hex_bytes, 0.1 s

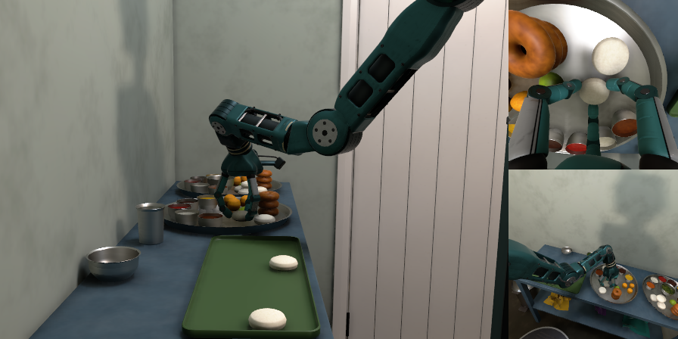R -28 296 1255, 0 100 0, -46 0 -89, 44, tips 0 -30 152, 27 16 152, -26 15 152. Base. Camera 323, 0 15 99, 100 -1 0

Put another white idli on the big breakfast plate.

80280B80C800800800CC8800800800800800800800800800800800800
